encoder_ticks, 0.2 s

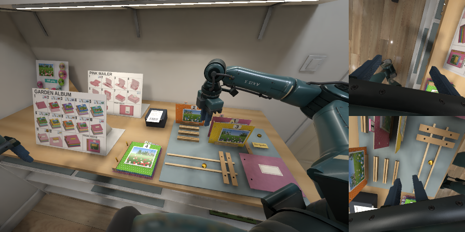R joints 93 61 -83 109 -86 99 -38, 428 -283 193, 0 0 -100, -100 7 0, 26. L joints 134 69 -123 124 -83 92 110, 375 325 220, 10 15 -98, 86 -51 1, 108. Torso joints 369. Base. Camera 111 -30 511, 75 -27 -61, -34 -94 0
3102,2745,1107,3292,1072,3171,1620,26,3568,2834,649,3458,1102,3097,3295,108,369,0,0,2048

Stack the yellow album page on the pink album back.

3102,2831,1119,3288,1071,3189,1627,26,3568,2833,649,3458,1102,3097,3295,108,369,0,0,2048
